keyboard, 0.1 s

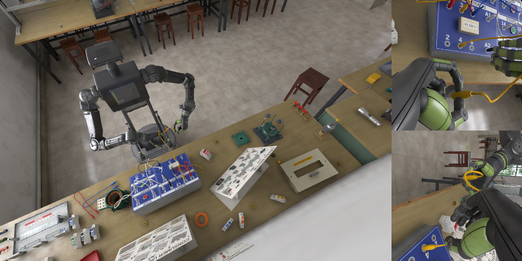R -273 1082 540, 60 71 -38, 52 2 85, 25, tips 15 27 125, 21 67 126, 4 67 125, -13 67 121, -27 69 109. L -204 1107 660, -82 52 -25, -44 -28 85, 0, tips 20 -35 106, 27 -55 107, 6 -45 63, -10 -43 56, -22 -41 51. Base. Camera 2018, -4 86 51, 100 4 0

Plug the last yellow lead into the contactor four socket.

R> a17 r7 i1 x1 L> a21 r7 s12 i2 q2
